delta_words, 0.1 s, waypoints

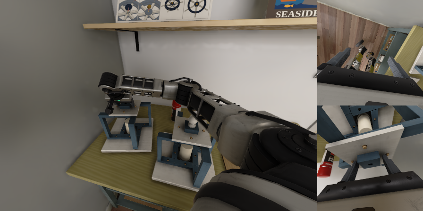R -181 312 490, -1 81 58, -100 0 0, 72. L -350 285 -45, -1 100 0, 17 0 98, 110. Base. Head -40 33. Camera 1362, 0 55 84, 100 0 0

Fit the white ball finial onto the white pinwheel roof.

R right 1 up 14 ccw 1 L right 0 cw 1 B500500500 E497500
